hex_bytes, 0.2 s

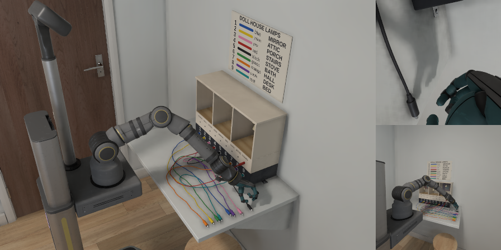R 268 1152 1193, 22 81 -54, 93 0 38, 8, tips 15 24 90, 15 55 92, 5 36 62. Base. Camera 1189, 0 54 84, 100 0 0

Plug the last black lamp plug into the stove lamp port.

8377FF830800800800E32800800800800800800800800800800800800
